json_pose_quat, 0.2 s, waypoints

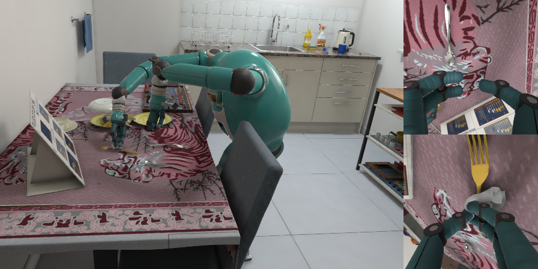R 639 80 37, 13 56 -82, -55 -64 -53, 0, tips 0 -5 146, 12 2 146, -12 3 148. L 516 309 184, 14 2 -99, 51 86 9, 21, tips 0 20 130, 12 -18 130, -12 -18 130. Base. Camera 744 1532 690, -30 -87 -38, -95 31 6
{"right": {"position": [0.639, 0.080, 0.037], "rotation": [0.302, -0.906, 0.295, 0.026], "gripper": 0.000, "thumb": [0.000, -0.005, 0.146], "index": [0.012, 0.002, 0.146], "middle": [-0.012, 0.003, 0.148]}, "left": {"position": [0.516, 0.309, 0.184], "rotation": [0.063, 0.267, 0.961, 0.028], "gripper": 0.021, "thumb": [0.000, 0.020, 0.130], "index": [0.012, -0.018, 0.130], "middle": [-0.012, -0.018, 0.130]}, "base": [0.000, 0.000, 0.000]}

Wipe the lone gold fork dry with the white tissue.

{"right": {"position": [0.640, 0.081, 0.036], "rotation": [0.302, -0.906, 0.296, 0.024], "thumb": [0.000, 0.008, 0.140], "index": [0.012, -0.007, 0.142], "middle": [-0.012, -0.010, 0.142]}, "left": {"gripper": 0.022, "thumb": [0.000, 0.021, 0.130]}}
